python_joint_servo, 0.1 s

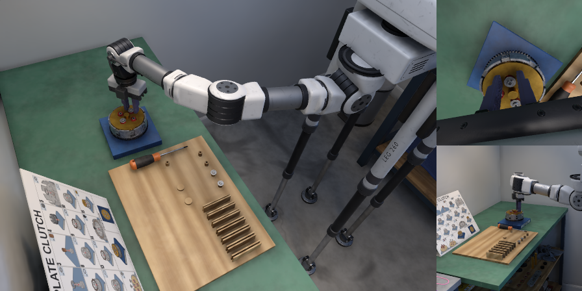R joints 7 95 98 64 82 85 70, 744 -409 105, 1 0 -100, -64 77 -1, 26. Torso joints 669. Base. Camera 932 410 933, -35 -52 -78, -87 49 7
arm.servo_j([0.130, 1.659, 1.714, 1.119, 1.434, 1.477, 1.216])
arm.gripper.move(0.026)
torso.move(0.669)
base.move(0.000, 0.000, 0.000)

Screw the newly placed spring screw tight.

arm.servo_j([0.139, 1.665, 1.729, 1.095, 1.412, 1.471, 0.727])
